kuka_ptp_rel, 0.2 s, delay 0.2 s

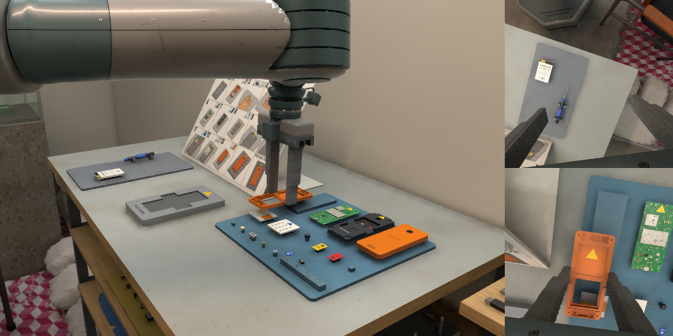R joints 93 60 -106 95 -88 78 -120, 600 -435 44, -2 1 -100, -44 -90 0, 56. L joints 110 34 -97 97 107 -92 62, 612 166 259, 0 0 -100, 0 100 0, 128. Torso joints 709. Base. Camera -183 -811 402, 82 47 -33, 50 -87 0

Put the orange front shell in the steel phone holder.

R: PTP_REL {A1 -0.02, A2 -1.42, A3 0.59, A4 5.97, A5 -1.04, A6 0.33, A7 7.75}
R: GRIP(49.8)
L: PTP_REL {A1 -0.01, A2 -0.04, A3 -0.01, A4 -0.05, A5 0.00, A6 0.00, A7 -0.01}
